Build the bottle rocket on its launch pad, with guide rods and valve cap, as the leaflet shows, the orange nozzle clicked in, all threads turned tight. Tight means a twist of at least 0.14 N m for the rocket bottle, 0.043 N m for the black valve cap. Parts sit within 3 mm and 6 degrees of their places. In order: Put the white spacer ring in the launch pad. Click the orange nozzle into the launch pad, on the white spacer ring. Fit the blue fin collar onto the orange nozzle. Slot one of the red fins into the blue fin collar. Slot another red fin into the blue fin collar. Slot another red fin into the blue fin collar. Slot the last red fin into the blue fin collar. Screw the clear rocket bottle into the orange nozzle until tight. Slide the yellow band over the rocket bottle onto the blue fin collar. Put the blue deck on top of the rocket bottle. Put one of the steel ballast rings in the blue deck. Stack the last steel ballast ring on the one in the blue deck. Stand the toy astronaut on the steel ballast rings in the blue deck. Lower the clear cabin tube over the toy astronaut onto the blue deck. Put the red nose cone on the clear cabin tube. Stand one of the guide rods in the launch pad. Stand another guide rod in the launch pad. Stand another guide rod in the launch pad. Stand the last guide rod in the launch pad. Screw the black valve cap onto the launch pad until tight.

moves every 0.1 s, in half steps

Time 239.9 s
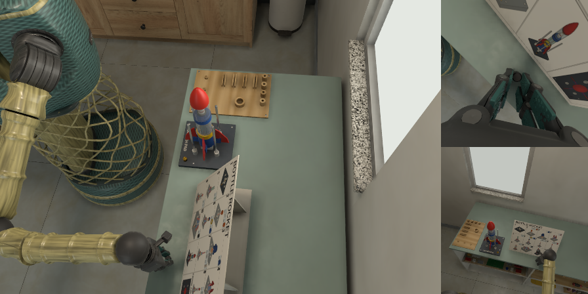C562 R439798310514599506544499410017e314768326

R511470566497468503500e518488492
R513478580497460503500e522486491
R514484588499458503500
R514486588501458502500
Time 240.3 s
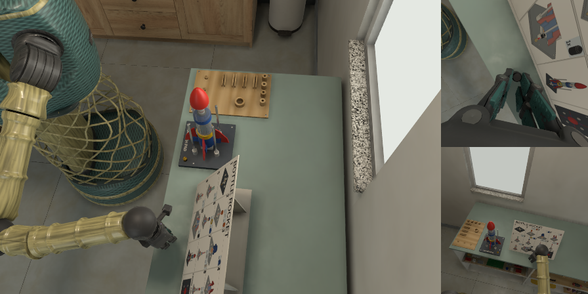C562 R442793326510599507568498427017e318765324

R513484586501458502500e526482489
R515486585501458502500e529486491
R515486585501458502500e532482489
R515488584501458502500e534478489
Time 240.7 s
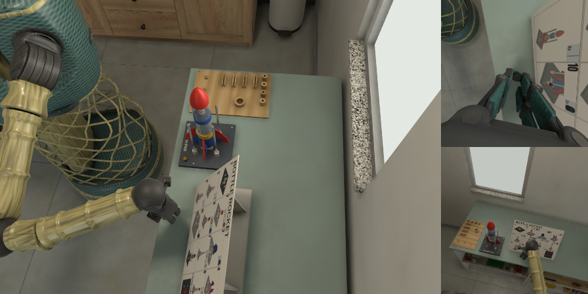C562 R445790345506599509588499452017e325760322

R514488582503458501500e534478489
R516488581503458501500e536476488
R516490581502458499500
R515490579502458499500
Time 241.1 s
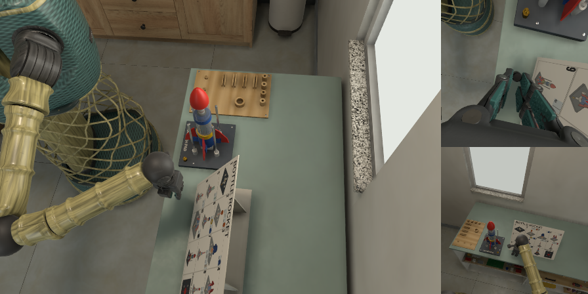C562 R448787364502599510598499482017e334754319

R515490579504460501500
R515488579504460501500
R514488582504458501500
R513486584504458501500
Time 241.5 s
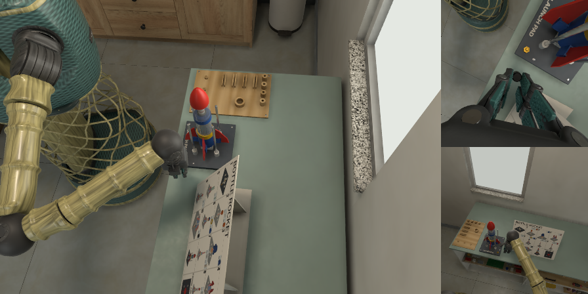C562 R451784382498599512599500514017e346745317

R514490582504460499500
R512498574504466499500
R508518550504478499500
R503538522504490499500
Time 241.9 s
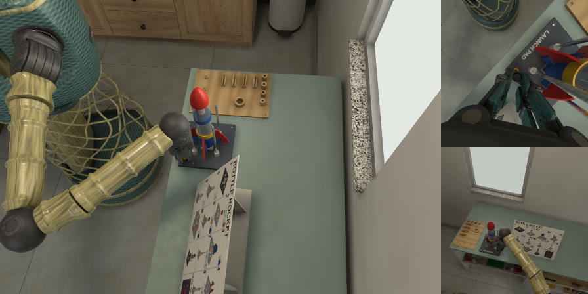C562 R453786395495599513594500535017e358736317

R501542504502496499500
R502536499
R501522502
R499510503
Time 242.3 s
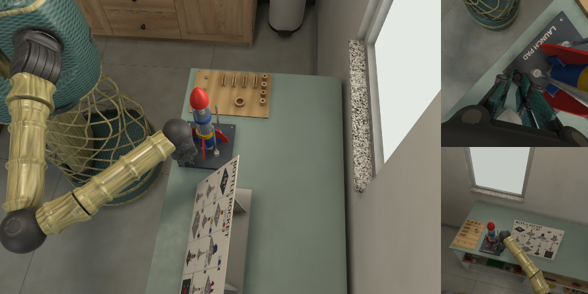C562 R453793395495599514593500536017e358735317

R499502503
hold
R501500502
hold
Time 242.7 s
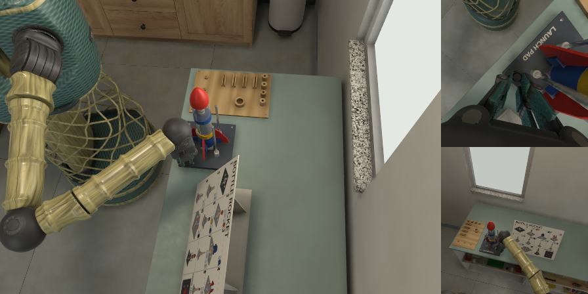C562 R453793395495599514593499536017e358735317

hold
hold
hold
hold
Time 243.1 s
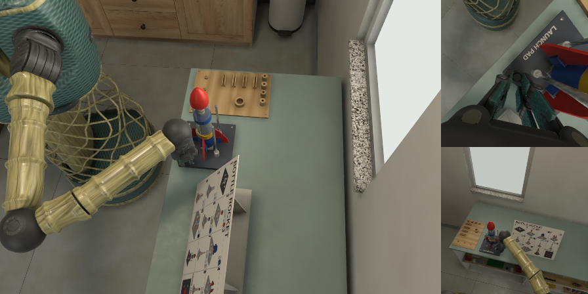C562 R453793395495599514593499536017e358735317

hold
R500498500
hold
hold
hold
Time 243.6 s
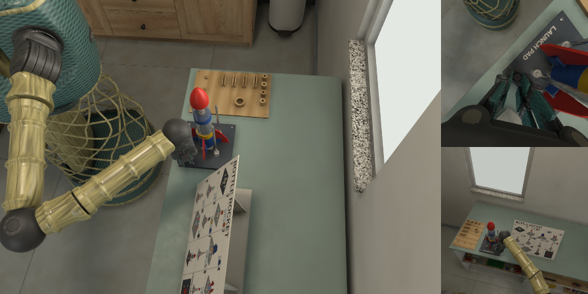C562 R453793395495599514593499536017e358735317

R501502502
R501506502503500501500
R499508503
R499510503
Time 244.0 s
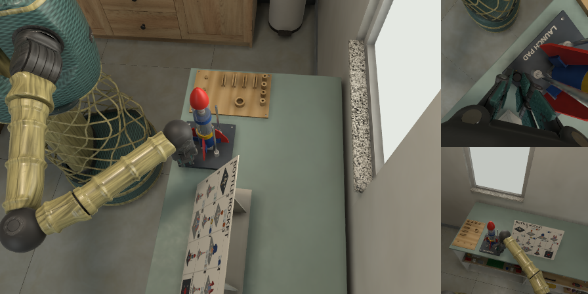C562 R453795395495599515593500536017e358735317

R499510503
R500510500
R500508500
R498508501
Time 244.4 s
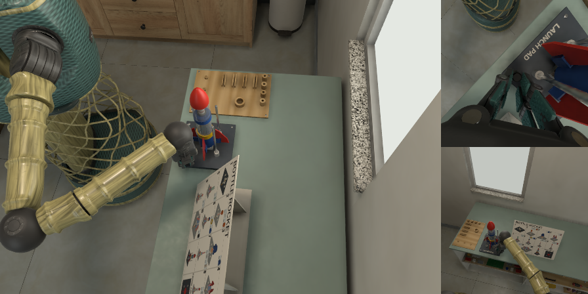C562 R453797395495599515593500536017e358735317

R499504503
hold
hold
R496502501500522500500
R494502500500546500500
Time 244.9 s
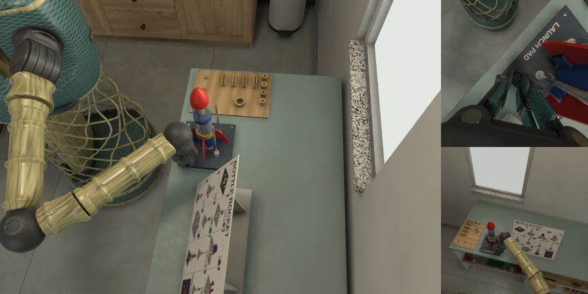C562 R453797395496599515596500530017e357736317

R490502501500572500500
R488502502500590500500
R487502504500596500500e463532502
R487502506501596502500e474530504
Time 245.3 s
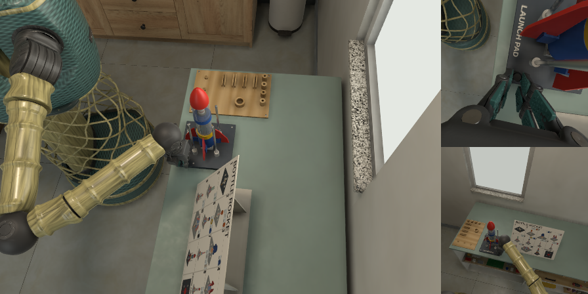C562 R451797395505599515597499477017e349742317

R490502509501594502500
R493502511501594502500
R494502513503594501500
R496502512503590501500
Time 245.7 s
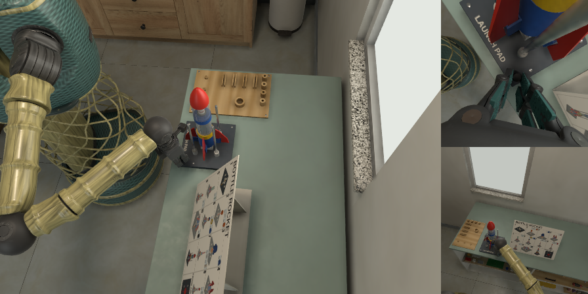C562 R448797397514599507552499414017e346745317

R498502513503588501500
R500502513501588502500
R502502514500588500500
R504502513500588500500
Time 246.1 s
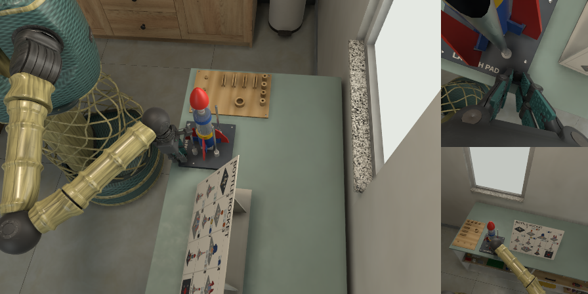C562 R448797400516599497488499401017e353740317

R506502511502578499500
R505502509502564499510
R503502503502528499500
R499500498500482500500
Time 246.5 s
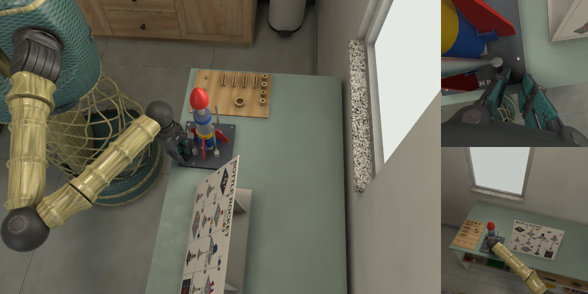C562 R449798401513599491447500415027e360735317

R496498493500448500500
R497498490500426500500
R499500490502416499500
R501500489500412500500e460532500
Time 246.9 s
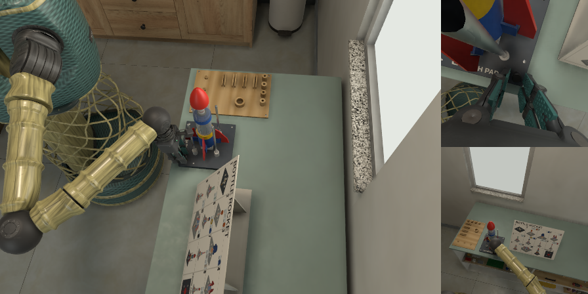C562 R448797399516599499495500400027e351741317

R501500489500412500500e469528502
R503500491500412500500
R505500490499410498500
R508500491499408498500
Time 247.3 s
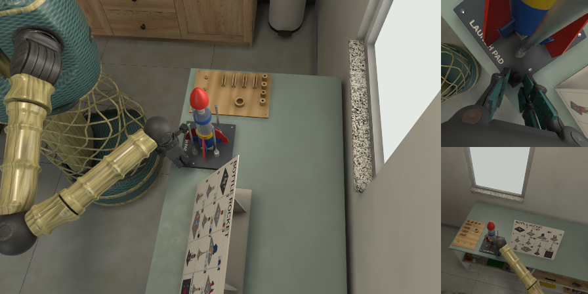C562 R449798397513599509559500419027e346745317

R508500493500408500500
R511498494500406500500
R511498496500406500500
R513498500500404500500
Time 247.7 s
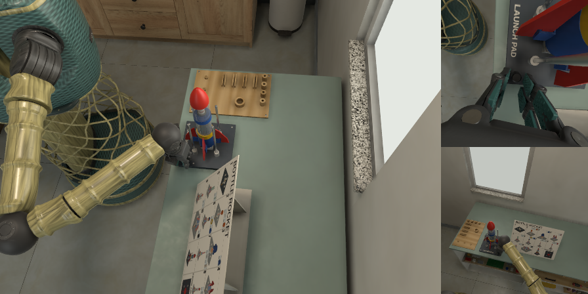C562 R451798395504599515597500477027e350741317

R513500500499408498500
R511500501499424498500
R505498503500448500486
R503498503500474500500
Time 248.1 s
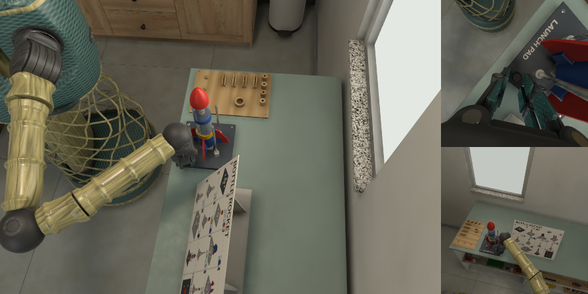C562 R453798395495599515595499533027e357736317

hold
hold
R498500501500506500500
R496500501500526500495
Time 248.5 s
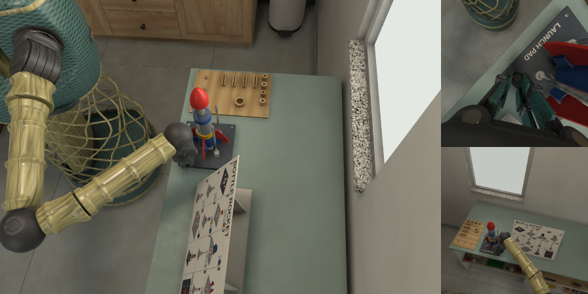C562 R453798395495599515594499534017e357736317

R494500500500550500500
R490500501500576500500
R488500502500592500500e458536501
R487500504500596500500e465532503
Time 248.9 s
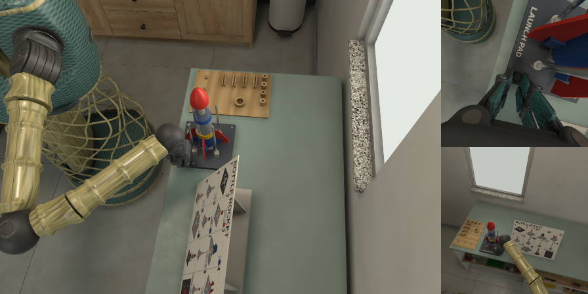C562 R451798395502599515600499492017e350741317

R490500508501596502500e475524502
R490500509501594502500
R493500511501592502500
R496500512503592501500
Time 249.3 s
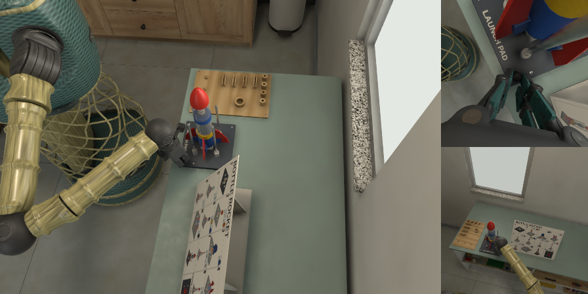C562 R449798396513599509563499422017e346745317

R497500511502590499500
R498500513500588500500
R500500513501588502500
R504500513502588499500
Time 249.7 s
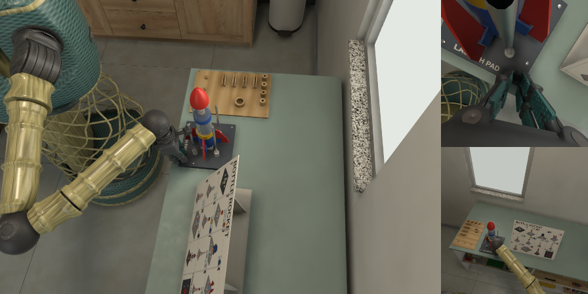C562 R448798399516599501509499400017e351742317

R504500513502586499500
R506500511500576500500
R504500507500560500500
R504500505502534499500
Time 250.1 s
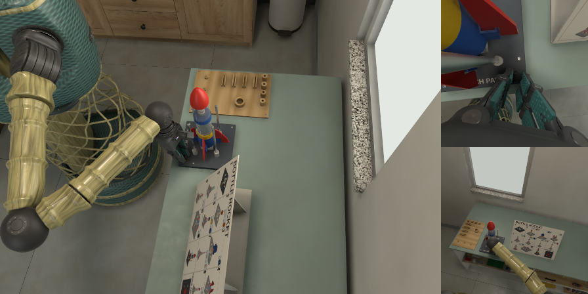C562 R448798401513599491447499415017e360735317

R503500501500514500500
hold
hold
R499500498500478500510
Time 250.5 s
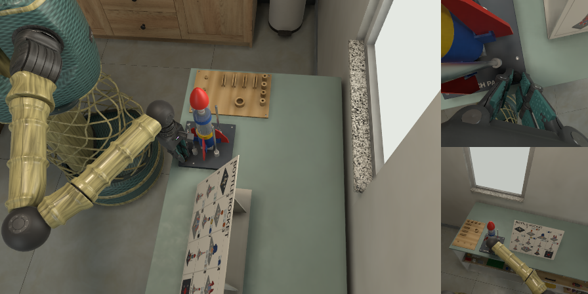C562 R449798401512599491442500419017e361734317

R498500494500452500500
R497500490500432500500
R497500490499420498500
R499500490501414497500
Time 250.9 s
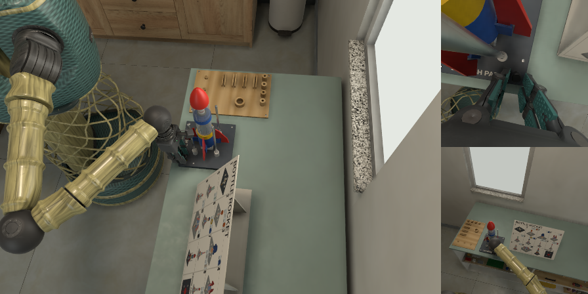C562 R448798400515599497486500401027e353740317

R501500489500412500500
R501500489500412500500e473522502
R505500490500412500500e482520502
R507498489499410498500e492510502
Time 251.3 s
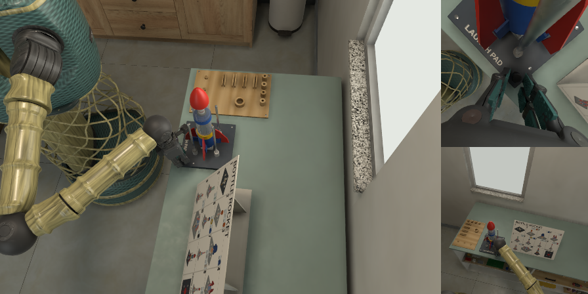C562 R449798397514599508550500413027e347745317

R508498493499408498500
R509500495500408500500
R511500494500406500500
R511500496500404500500
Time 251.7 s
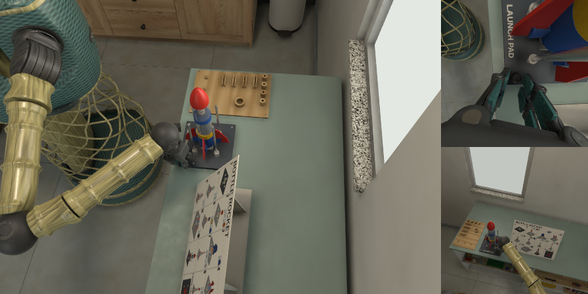C562 R451798395506599515594500466027e349742317

R513498500499402498500
R511498503499414498500
R509498501500434500486
R505500503500458500500
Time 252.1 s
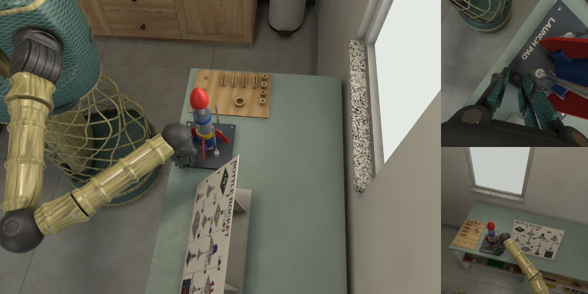C562 R453798395496599515596500529023e357736317

R503500501
hold
hold
R498500501500514500495
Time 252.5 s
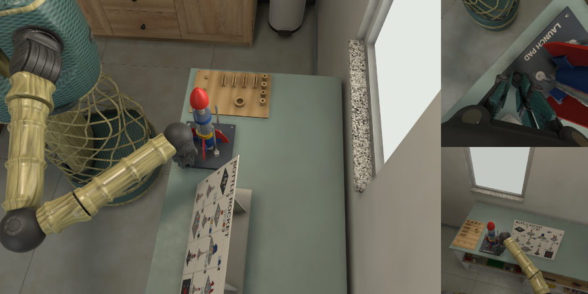C562 R453798395495599515593499536017e358736317

R496500501500534500500
R492500501500560500500
R490500501500584500500
R489500504500594500500
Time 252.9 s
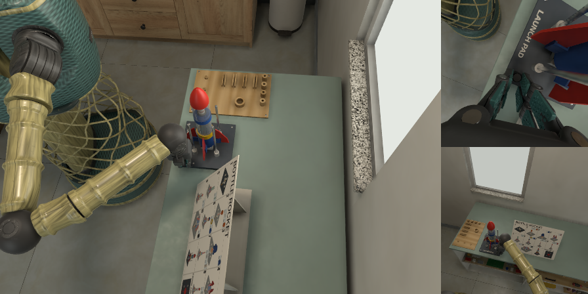C562 R452798395502599516600499493017e352740317

R489500506500596500500e469526502
R490500508501596502500e478526503
R492500509501594502500e488516502
R493500511501592502500
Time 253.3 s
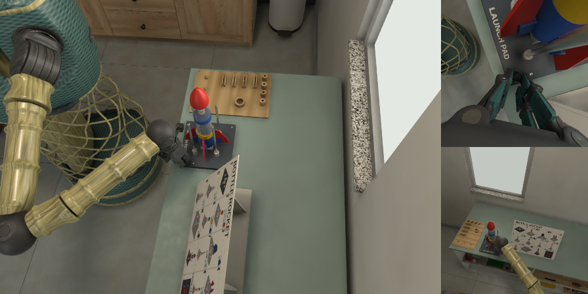C562 R449798396511599511577499436017e346745317

R495500512500590500500
R498500513502588499500
R500500513503588501500
R502500512503588501500
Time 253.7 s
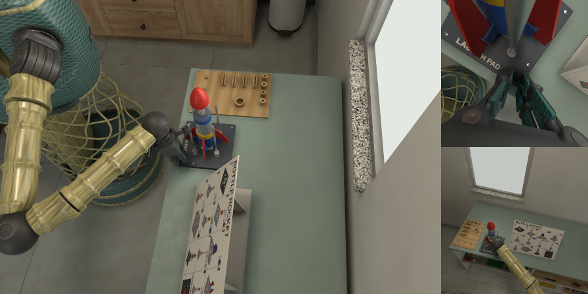C562 R448798399516599501511499401017e350743317

R504500513500588500500
R504500511500584500500
R505500509502570499500
R504500507500550500500
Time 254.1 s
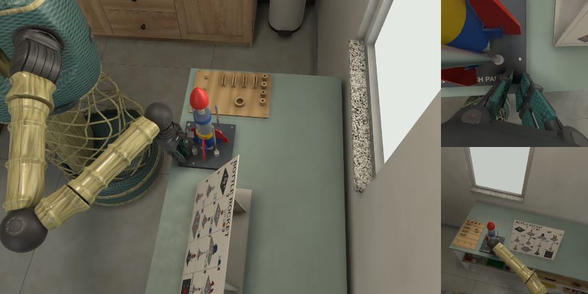C562 R448798401513599492452500412017e358736317

R503500503500526500500
hold
hold
R499500498500478500510
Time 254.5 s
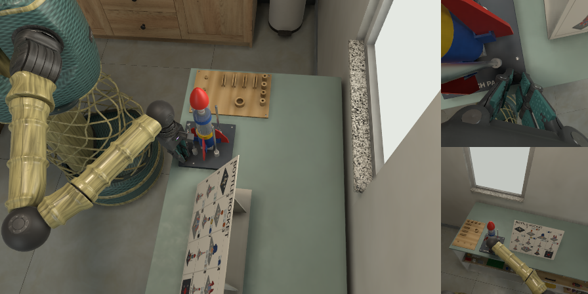C562 R449798401512599491442500418017e361734317

R498500494500454500500
R497500490502434499500
R497500490501420497500
R497500490499414498500
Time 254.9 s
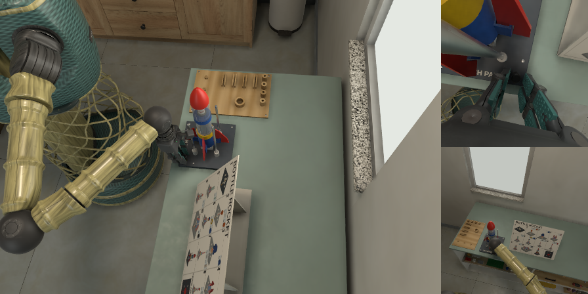C562 R448798399515599498485500401027e353740317

R499500490500412500500
R501500491500412500500e473524502
R505500490499412498500
R507500489499410498500
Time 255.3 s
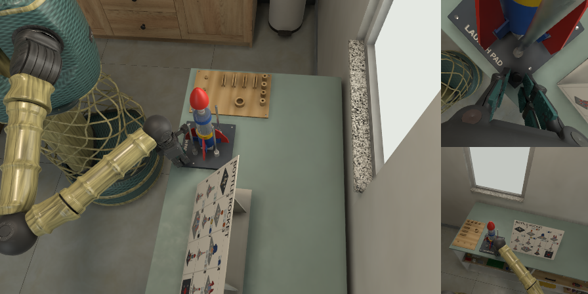C562 R449798397514599508550500413027e347745317

R508500491500408500500
R511498494500408500500
R511498496500406500500
R512500498499404498500
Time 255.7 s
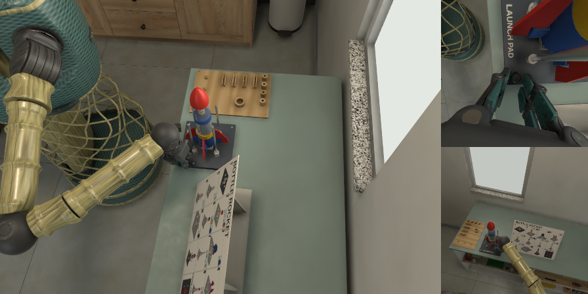C562 R451798395505599515594500466027e349742317

R513498500499402498500
R511498501500414500500
R509500501500434500487
R505500503500458500500
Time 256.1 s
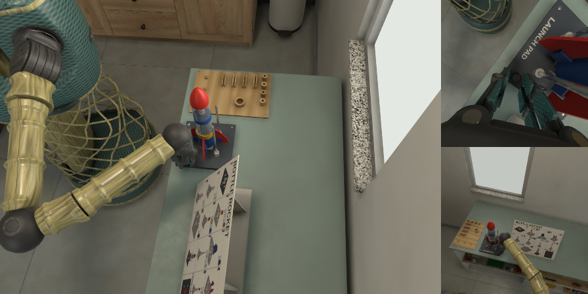C562 R453798395497599516597500524027e357736317

hold
R501498502499498498500
R501498502499500498495
hold
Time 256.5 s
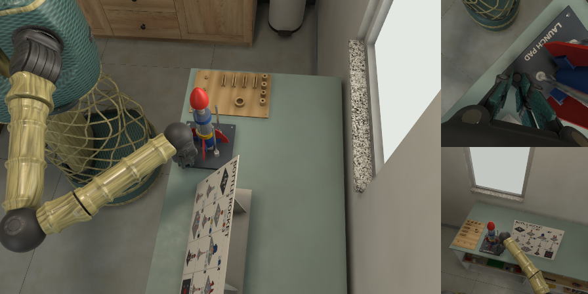C562 R453798395495599515593500536017e358735317

hold
R498498501500514500500
R496498501500536500500
R492498501500562500500
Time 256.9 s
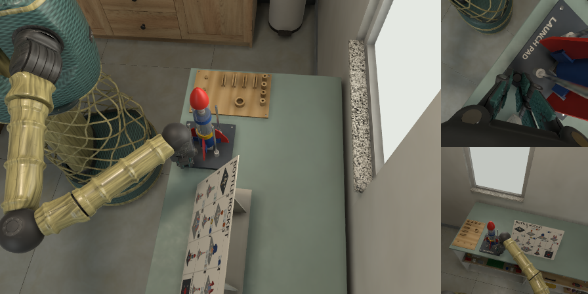C562 R453798395498599515598500518017e356736317

R490498501500584500500
R489498504500594500500e460536500
R489498506500596500500
R490498508501596502500
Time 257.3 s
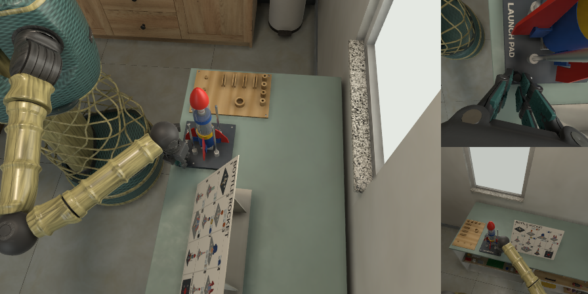C562 R450798396508599513587499451017e348743317

R492498509503594501500
R493498511502592499500
R495498512502592499500
R498498513503590501500
